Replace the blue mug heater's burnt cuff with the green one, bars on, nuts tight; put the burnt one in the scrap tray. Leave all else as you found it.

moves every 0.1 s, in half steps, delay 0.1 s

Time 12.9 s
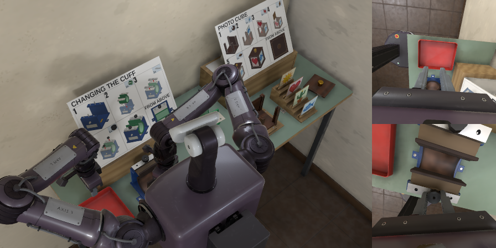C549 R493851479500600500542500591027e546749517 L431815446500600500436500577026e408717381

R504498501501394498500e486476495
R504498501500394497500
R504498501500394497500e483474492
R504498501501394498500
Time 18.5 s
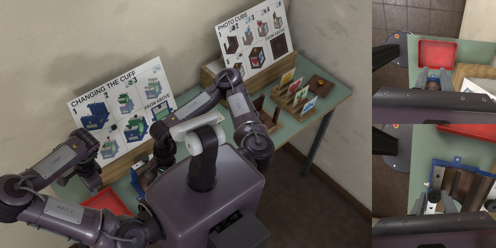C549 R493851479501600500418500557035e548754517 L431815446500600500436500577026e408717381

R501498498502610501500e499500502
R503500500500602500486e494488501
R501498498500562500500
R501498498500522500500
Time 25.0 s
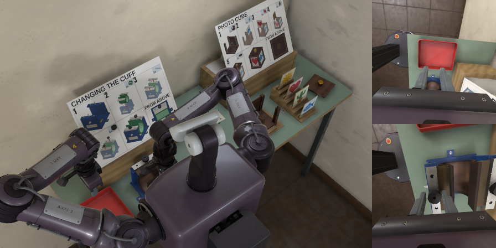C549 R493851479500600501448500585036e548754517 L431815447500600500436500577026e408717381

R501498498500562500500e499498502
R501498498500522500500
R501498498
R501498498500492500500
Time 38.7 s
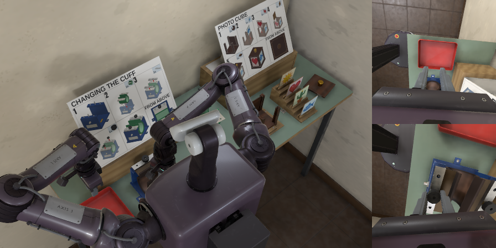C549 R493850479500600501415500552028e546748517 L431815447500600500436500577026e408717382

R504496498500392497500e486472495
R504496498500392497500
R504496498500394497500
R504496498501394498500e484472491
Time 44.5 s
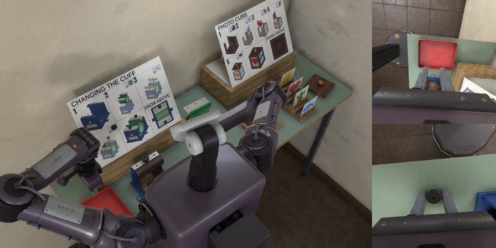C549 R529883502501600500423501436036e585766514 L431815447500600500436500577026e408717382

hold
hold
R500490497
R500476497500502500503
R501456498500508500500
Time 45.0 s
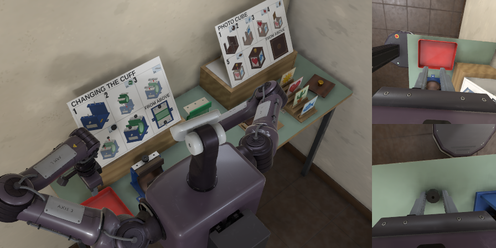C549 R529882502501600500423501436036e586765514 L431815447500600500436500577026e408717382

R501438498500520500500
R501420498500546500500
R500410497500572500500e526466495
R495406496500586500500
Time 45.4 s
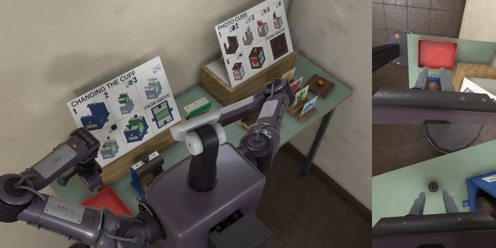C549 R529869502500600500412500452039e591761513 L431815447500600500436500577026e408717382

R488408499500592500500
R474420501500594500500
R458434499498596499500e461478518
R440450500498596499500e431462525 Le500500503
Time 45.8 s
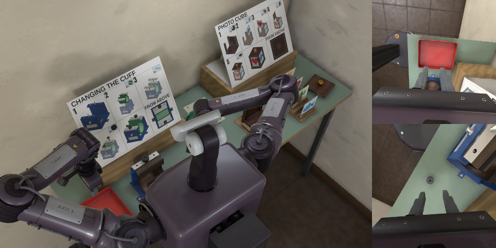C549 R525848502499600501404499527039e594755512 L432815447500600500436500577026e408717382

R428464503501594498500e412456526
R415480503501594498500e402466523
R406492501500592500500e395480516
R403496502499590502500e397482507
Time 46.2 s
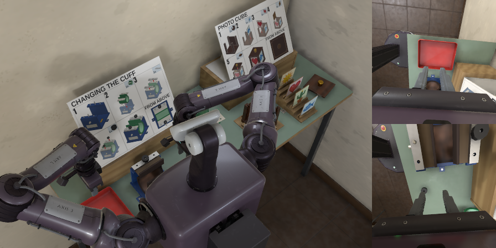C549 R508841503501600501446500584039e577747518 L431815447500600500436500577026e408717382

R403498502500588500500e399488501
R404498505502588501500e404498495
R405500503502586501500e408494488
R418500503502576501500e421498485
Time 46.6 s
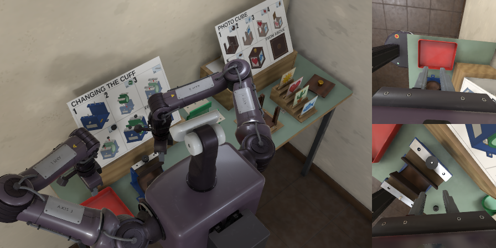C549 R486841504501600500511500599039e554744518 L431815447500600500436500577026e408717381

R433498502502562501500e438508486
R454500501499544502500e460510490
R474498501499526502500e472506491
R490498500502512501500e490504497
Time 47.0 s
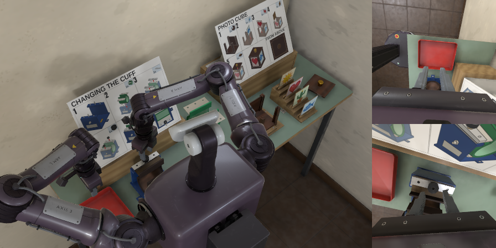C549 R472841505501600500551500586039e540745515 L431815446500600500436500577026e408717381

Re496506499
hold
hold
hold
hold
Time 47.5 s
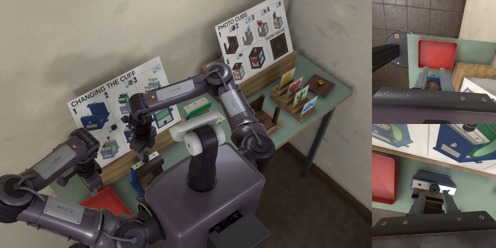C549 R471841505501600501554499584039e539745514 L431815447500600500436500577026e408717381

hold
R504498501
hold
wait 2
R503508500
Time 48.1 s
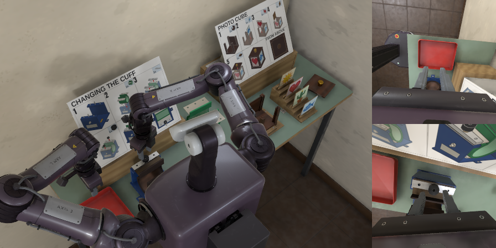C549 R471841505501600501554499584039e539745514 L431815447500600500436500577026e408717381

R503520500
R503532500
R503538500
R504534498
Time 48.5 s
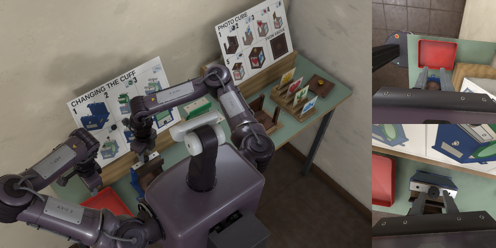C549 R471847505501600501554499584039e538748514 L431815447500600500436500577026e408717381

R503522500500500500479
R503510500
hold
hold
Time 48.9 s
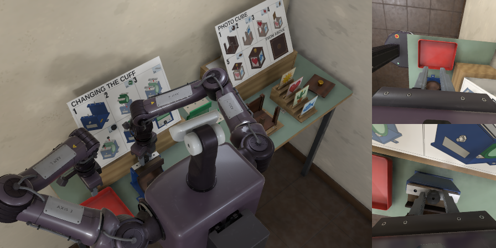C549 R471851505501600500553499584033e537751514 L431815447500600500436500577026e408717381

hold
hold
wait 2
R503498500500456500500
R503498500500410500500e491472496
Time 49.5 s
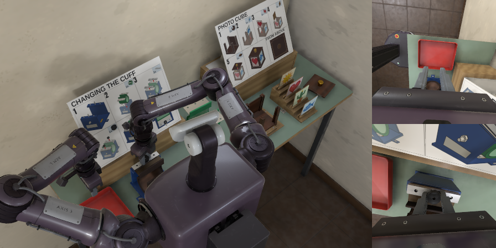C549 R471851505501600500553499585027e537751514 L431815446500600500436500577026e408717381

R503498500500394500500
R503498500500392500500
R503498500500394500500e486472492
R503498500500394500500
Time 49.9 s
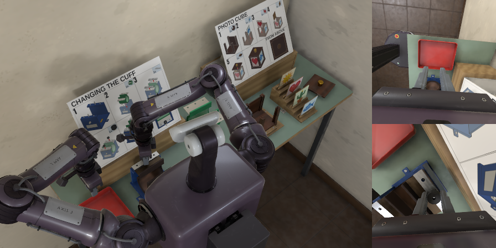C549 R471851505500600501472500596027e535746513 L431815446500600500436500577026e408717381

R503498500498394499500
R504498501498394499500
R504498501498394499500e494490495
R504498501498394499500e498500499
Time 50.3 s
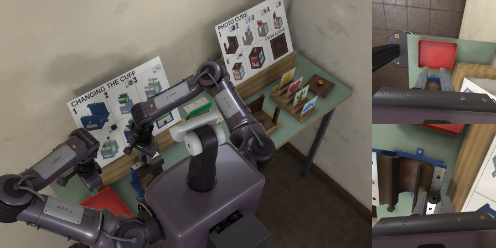C549 R471851505500600500411500545027e533740511 L431815446500600500436500577026e408717382

R504498501500394497500e496506499
R504498501501394498500
R503498500501394498500e492500497
R503498500501394498500e496506499
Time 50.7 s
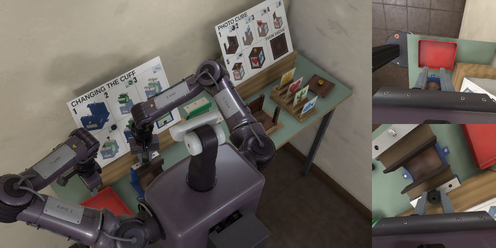C549 R471851505500600500406500465027e533739511 L431815447500600500436500577026e408717381

R503498500501394498500e492502497
R503498500501394498500e496504499
R503498500501394498500e494502498
R503496500501394498500e491500496
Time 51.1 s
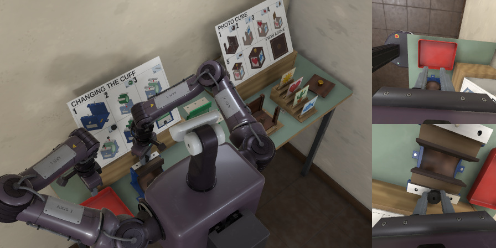C549 R471851505500600500461500408027e533739511 L431815447500600500436500577026e408717381

R503496500501394498500e492502497
R503496500501394498500e492502497
R503496500501392498500e494502498
R503496500501394498500e494504498
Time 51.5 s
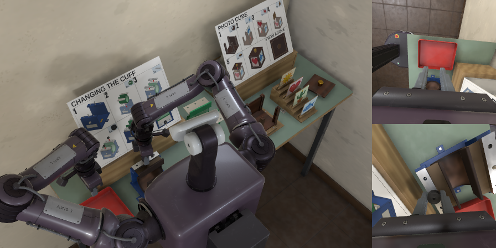C549 R471851505500600500541500409027e533739511 L431815447500600500436500577026e408717381

R503496500500394500500
R503496500500394500500e492500497
R503496500500394500500
R503496500500400500510
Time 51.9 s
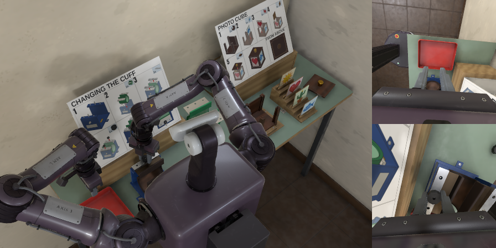C549 R471851505500600500594500467027e533739511 L431815446500600500436500577026e408717381

R503496500500438500508
hold
hold
hold
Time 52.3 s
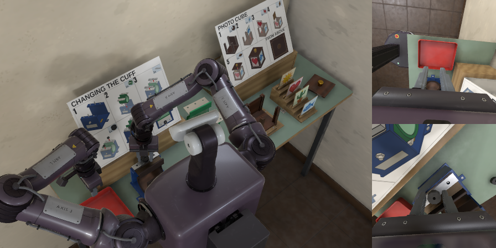C549 R471851505500600500600500504037e531736510 L431815446500600500436500577026e408717381

hold
hold
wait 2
R503500500500544500500
R503500500500590500500
